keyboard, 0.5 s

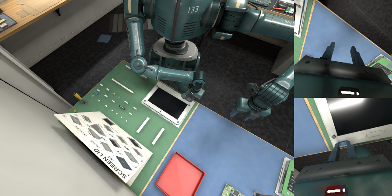R 231 761 398, 1 100 0, -80 1 60, 23. L 412 630 231, 0 100 0, 96 0 -29, 50. Base. Camera 802, -4 88 47, 100 4 0

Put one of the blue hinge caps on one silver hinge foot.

R> a1 f3 x8
